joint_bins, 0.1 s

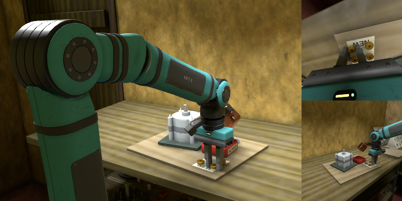R joints 5 -7 122 0 66 7, 547 -41 26, 0 0 -100, 20 98 0, 26. Camera -375 -445 509, 80 54 -26, 54 -84 -7

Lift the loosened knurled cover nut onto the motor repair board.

128 128 128 128 128 128 85
